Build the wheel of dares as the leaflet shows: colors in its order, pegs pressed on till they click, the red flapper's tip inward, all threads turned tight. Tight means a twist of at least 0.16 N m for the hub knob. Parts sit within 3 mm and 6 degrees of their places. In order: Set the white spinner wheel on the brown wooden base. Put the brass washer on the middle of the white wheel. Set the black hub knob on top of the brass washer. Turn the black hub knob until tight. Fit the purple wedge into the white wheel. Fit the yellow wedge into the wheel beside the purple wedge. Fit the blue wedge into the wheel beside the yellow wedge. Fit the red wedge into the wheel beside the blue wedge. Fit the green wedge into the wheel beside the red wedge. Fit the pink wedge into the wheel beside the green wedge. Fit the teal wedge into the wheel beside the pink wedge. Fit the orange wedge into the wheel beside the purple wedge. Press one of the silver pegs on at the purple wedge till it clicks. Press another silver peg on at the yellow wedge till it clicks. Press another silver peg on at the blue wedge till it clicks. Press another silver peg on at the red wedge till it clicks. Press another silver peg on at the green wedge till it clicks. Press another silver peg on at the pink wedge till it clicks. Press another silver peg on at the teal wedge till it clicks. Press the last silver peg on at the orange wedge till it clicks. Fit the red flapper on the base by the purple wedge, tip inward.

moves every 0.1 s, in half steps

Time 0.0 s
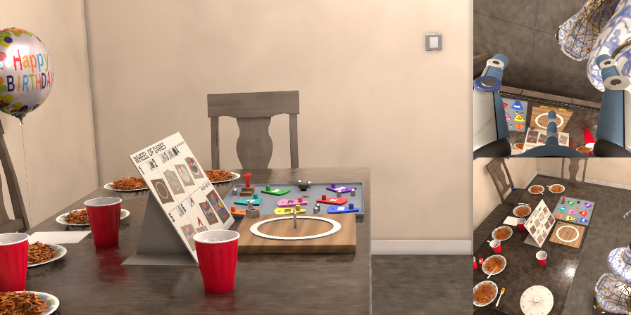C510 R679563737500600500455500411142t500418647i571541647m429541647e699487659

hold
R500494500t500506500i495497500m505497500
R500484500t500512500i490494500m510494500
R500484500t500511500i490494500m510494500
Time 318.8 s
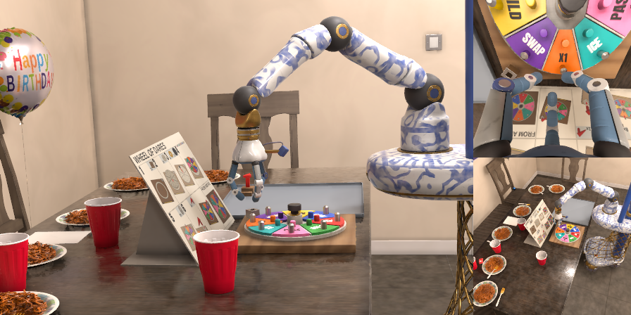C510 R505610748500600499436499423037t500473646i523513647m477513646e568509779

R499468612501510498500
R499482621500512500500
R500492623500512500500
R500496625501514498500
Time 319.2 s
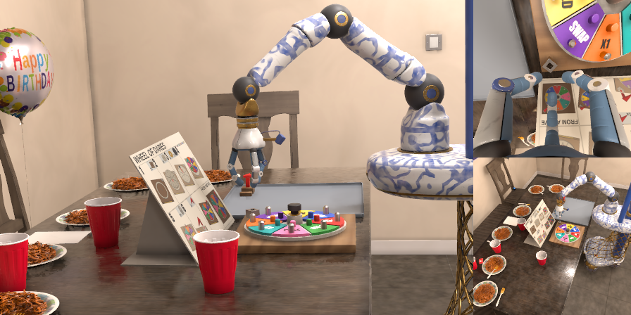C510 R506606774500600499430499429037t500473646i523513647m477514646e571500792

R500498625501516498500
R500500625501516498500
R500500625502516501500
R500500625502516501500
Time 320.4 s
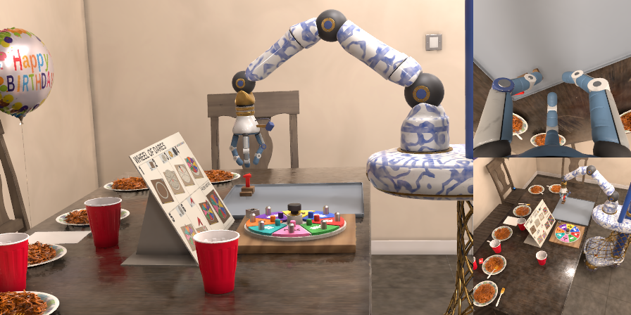C510 R507606851500600500410500457037t500473646i523513647m477514646e573503828

R499506616502512501500
R499516607502510501500
R500526590502506501500
R500534572
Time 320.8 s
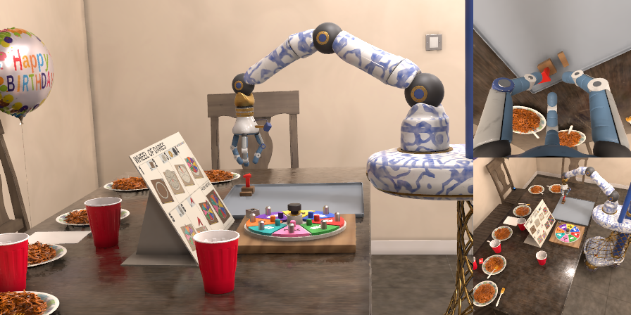C510 R507609874500600500407500464037t500473646i523513647m477514646e572512839

R501536547499502502500
R500532524
R499520511502500501500
hold
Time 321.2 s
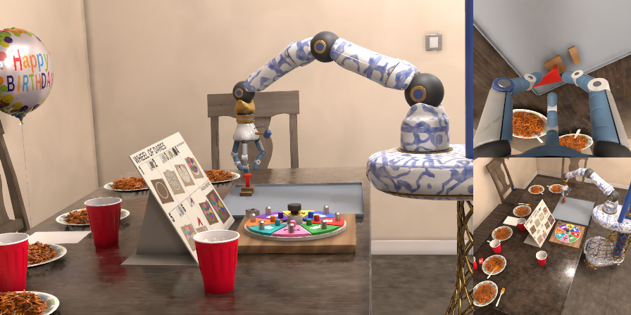C510 R507616881500600500407500464037t500473646i523513647m477514646e571518843

hold
hold
R501508498492500503500t500499500
R501520498485500504500t500503499i495497498m504497498
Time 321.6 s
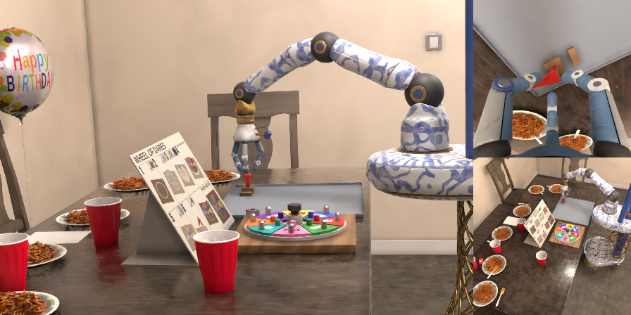C510 R507617880499600496407498464037t500473646i523513647m477513646e571519844

R501524498t500501500i499500500m500499500
R501522498t500503499i495497498m504497499
R501514498t500507498i491495496m509495497
R500510500t500499501i502501501m499501501
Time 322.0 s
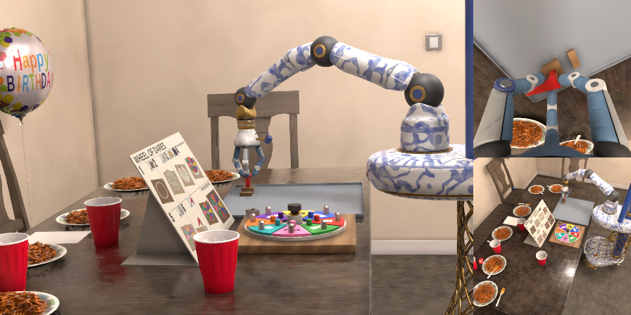C510 R507621880498600493407496464023t500478645i516509644m483509644e571522847

hold
R500502500
Rt500502501i499500501m501500501
Rt500508500i493496500m507496500
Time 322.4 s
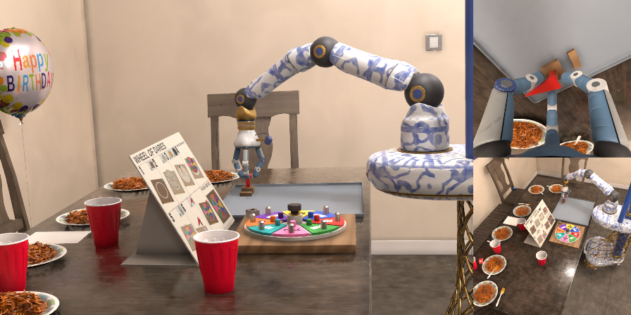C510 R507622880498600493407496464032t500476647i521512647m479512647e571522847

Rt500504499i496498499m504498499
Rt500514494i483490491m517490491
Rt500504500i497498500m503498500
Rt500503499i497498499m504498499
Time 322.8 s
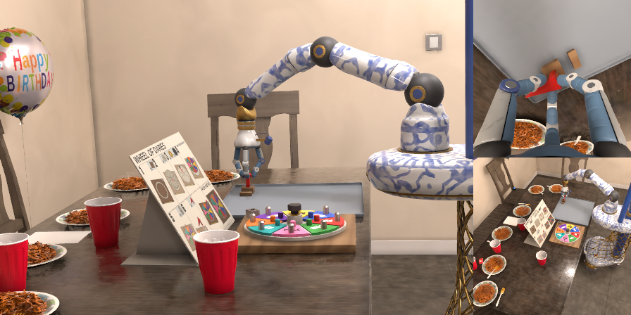C510 R507622880498600493407496464021t500481647i516509646m484510646e571522847

Rt500515493i482490490m518489489
Rt500526483i469482475m531481474
Rt500529481i466480471m534479470
Ri468481473
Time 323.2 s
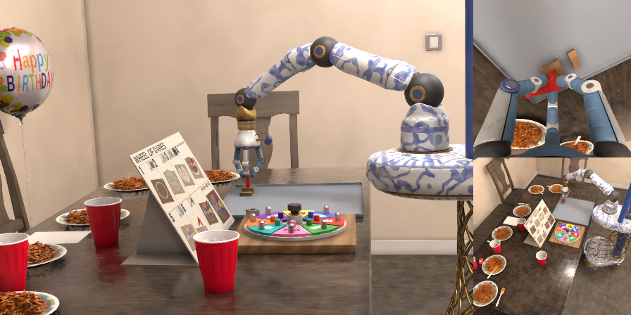C510 R507622880498600493407496464017t500483645i513508644m486509645e571522847

Rt500527482
hold
hold
R500494500
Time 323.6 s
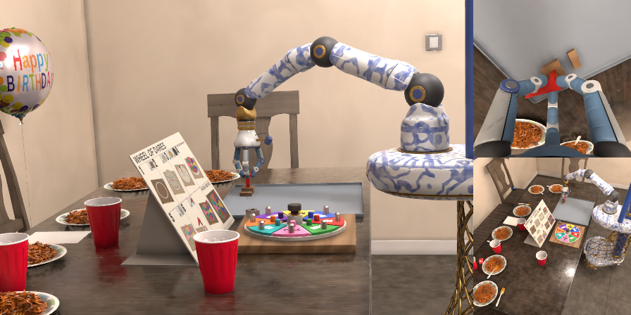C510 R507622880498600493407496464016t500483645i513508644m486510645e571522847

R500488500
R502484501
R501480503
R501476503
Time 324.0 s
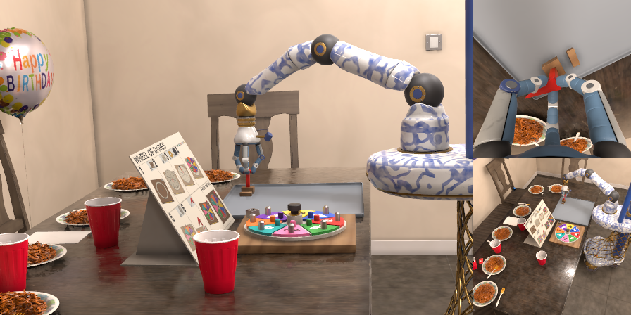C510 R507618881498600493407496464016t500483645i513508644m486510645e571521846

R500472500
R500470500
R500466500
R502460486498502499500t500527483i469482474m532477471
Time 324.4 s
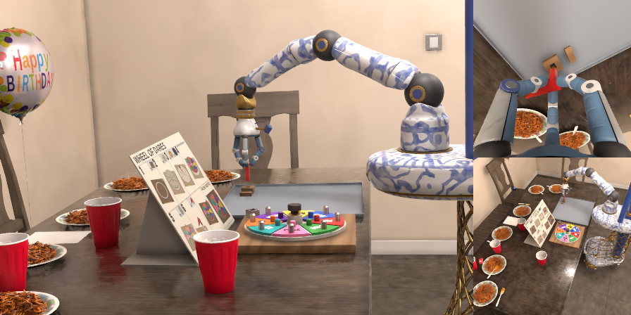C510 R507612881498600494407496464016t500483645i513508644m486510645e573518846

R502454461498506499500
R501450430501524498500
R502456404502544496500
R505470383501564494500
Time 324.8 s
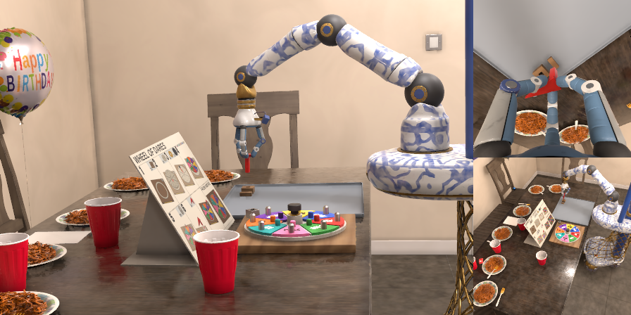C510 R507602864498600494401497487016t500483645i513508644m486509645e575506837

R506484377499576493500e499452411
R504494376501584494500
R504498381501588494500
R505498388501588494500
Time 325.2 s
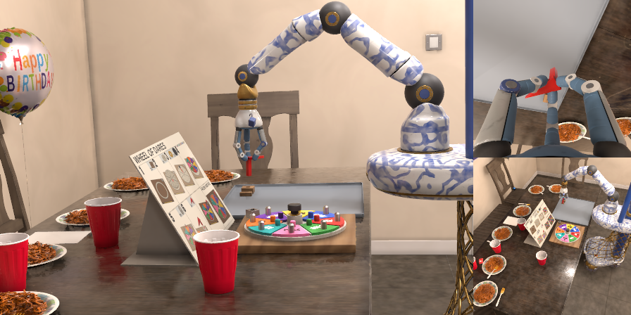C510 R508601841498600496408500540016t500483645i513508644m486509645e575497818

R506500392501588494500
R504500392500590496500
R505500390502590496500
R505498388502588496500
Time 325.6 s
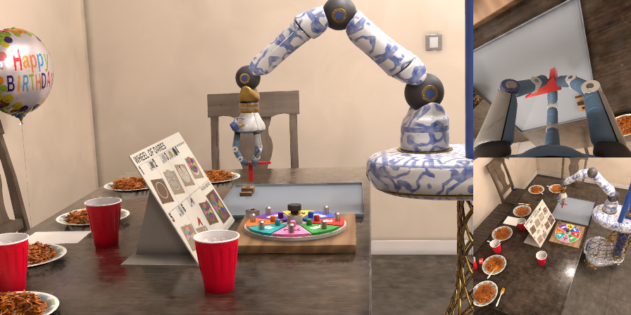C510 R509601815499600498459502591016t500483645i513508644m486509645e576494801

R503500384502588496500
R502500380502586496500
R504500376501582498500
R506502377503572499500
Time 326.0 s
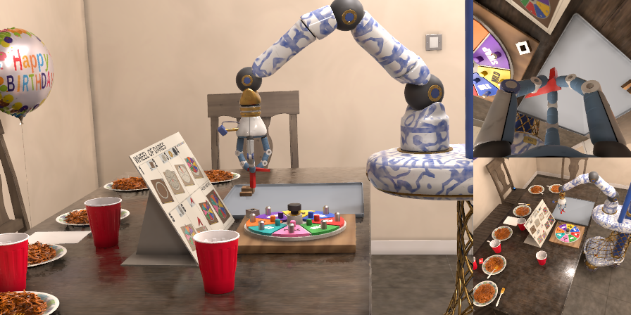C510 R509601789500600499520501598016t500483645i513508644m486509645e578495784

R504506385503556499500
R504516405500534500500
R504526429
R501534461
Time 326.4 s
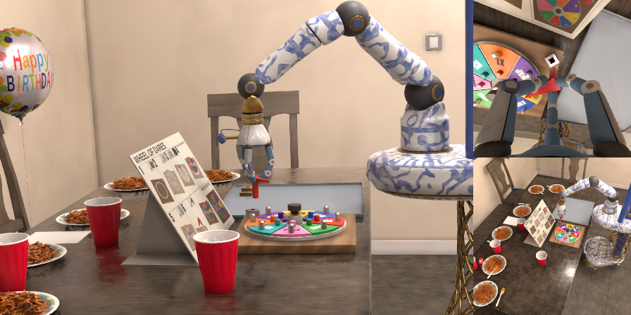C510 R509605770500600500540500592016t500483645i513508644m486509645e579499772

R500536485500500500500
R501524498t499527483i470482475m532476470
hold
hold
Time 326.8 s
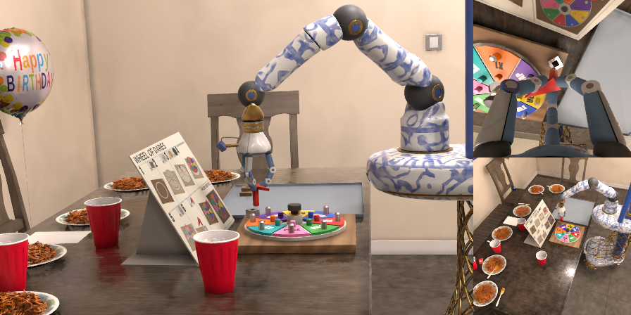C510 R509609770500600500540500592016t500483645i513508644m485509645e578502770

hold
R495502502497498501500
R489504506
R487506505499496502500
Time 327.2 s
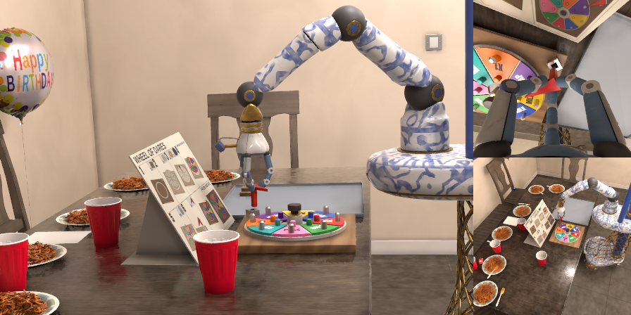C510 R508610770500600499539501592016t500483645i513508644m485509645e577502771

R489506504499496502500
R495504502
R499506502
R500508500
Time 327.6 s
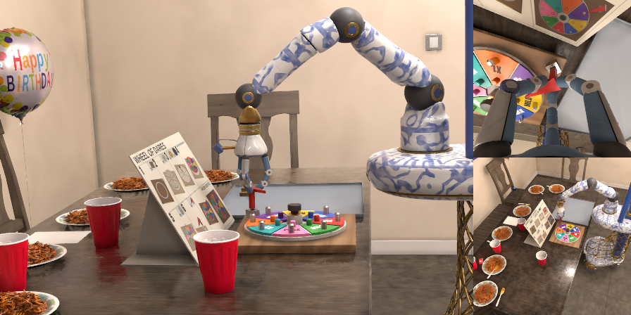C510 R507611771499600499538501593016t500483645i513508644m485509645e576503771

R500508500t499527482i471482476m533477469
R500506500
R500506500
R500504500
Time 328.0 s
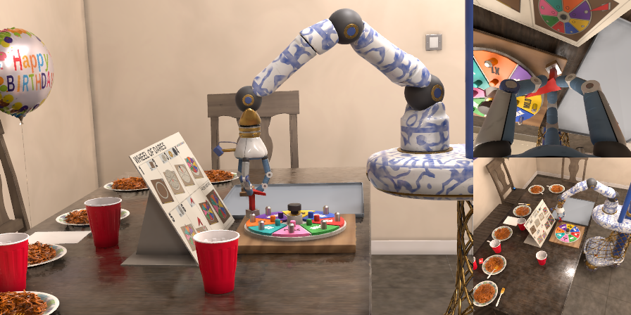C510 R507613771499600499538501593016t500483645i513508644m485509645e575504771

hold
hold
R500506500
R500514500
R500516500
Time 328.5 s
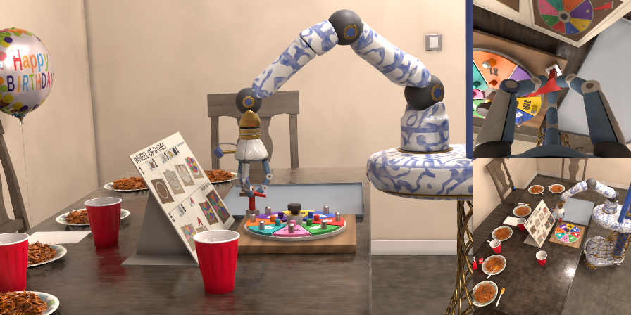C510 R507614771499600499538501593016t500483645i513508644m486509645e574505771

R500514500
R500514500t499528482i471483477
R500512500
R500506500499500502500
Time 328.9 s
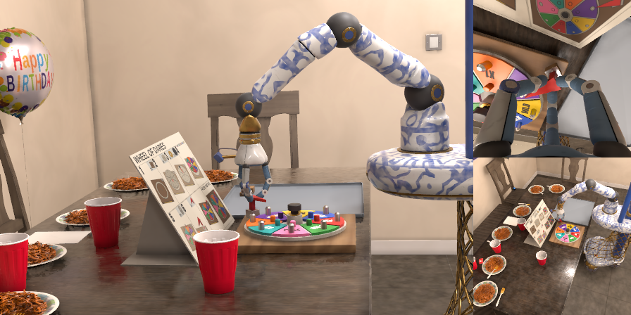C510 R507617771499600499538501593016t500483645i513508644m486509645e573506771

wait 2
Rt499522488i478486485m527481479
Rt500508497i492495496m510493495
Rt500499500i500500501m500500501
Rt500499500i501501500m499500500
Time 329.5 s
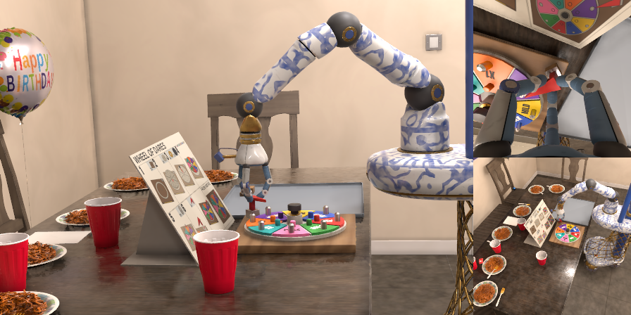C510 R507617771498600499538502593019t500481646i514508645m484509645e574506771

Rt500499499m499501499
Rt500499499i501501499m499501499
Rt500498500i502501500m498501500
Rt500498500i502501500m498501500
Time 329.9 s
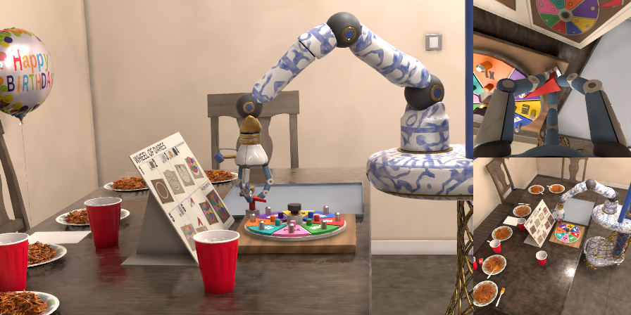C510 R507618771498600499538502593023t500479645i515510645m483511645e574506771

hold
Rt500498501i504502501m498501501
Rt500498501i504502501m497501501
Rt500498501i504502501
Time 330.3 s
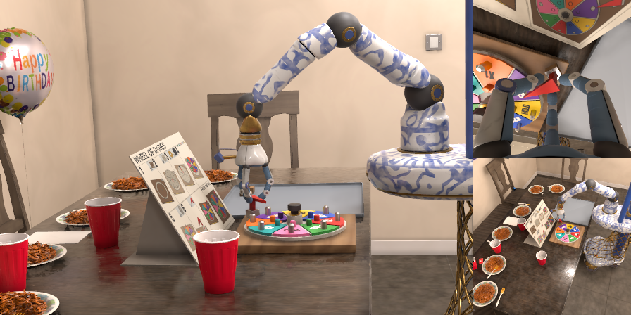C510 R507618771498600499538502593029t500477646i519511645m480512646e574506771

Rt500498501i503501501m498501501
R500498500
R500494500
R500490500
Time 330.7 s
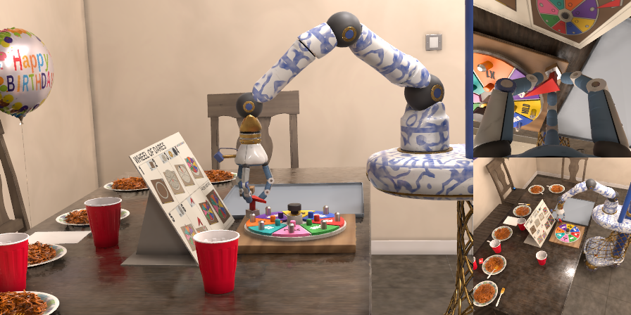C510 R506617771498600499538502593033t500475647i521512646m478513647e574506771

R502484501
R504478502
R514466504
R527452508
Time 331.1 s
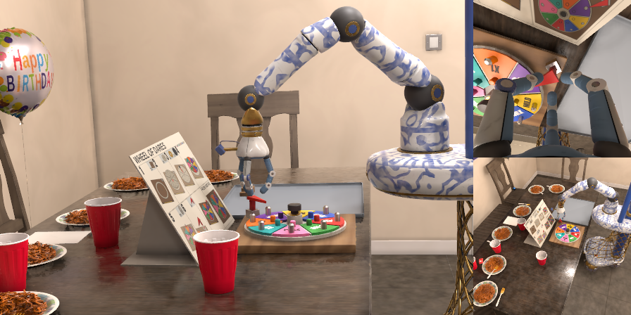C510 R509611771498600499538502593033t500475647i521512646m478513647e576502772

R547444513501500498500
R563442516502500496500
R565446517
R557456515503500497500
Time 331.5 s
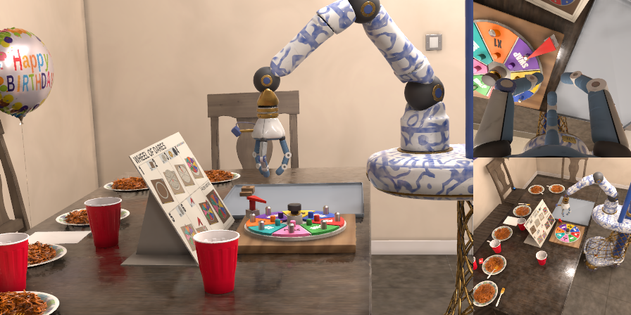C510 R521599774498600499538502593033t500475647i521512646m478513647e587490774

R533474509
hold
hold
hold
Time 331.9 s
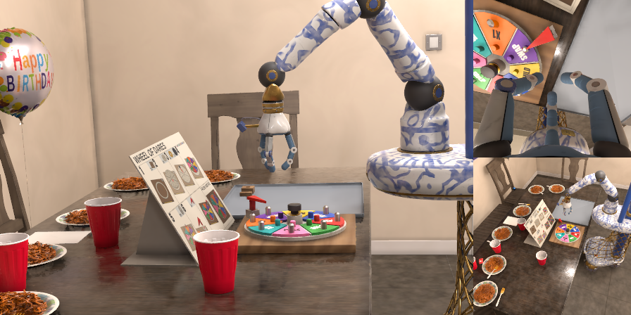C510 R523597775499600500538500593033t500475647i521512646m478513647e591487775

hold
hold
hold
hold
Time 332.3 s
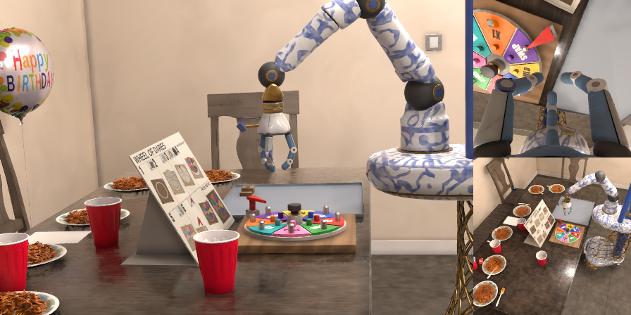C510 R524597775500600500538500593033t500475647i521512646m478513647e591488775

hold
hold
hold
hold
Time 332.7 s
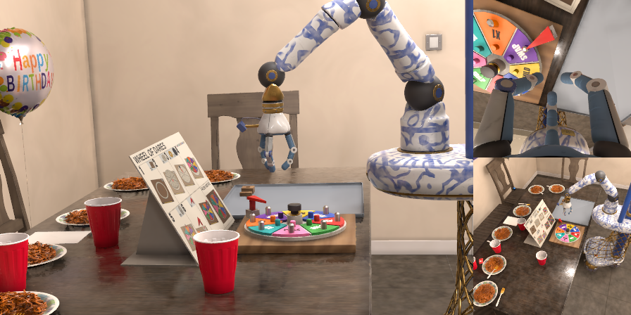C510 R524597775500600500538500593033t500475647i521512646m478513647e591488775

done
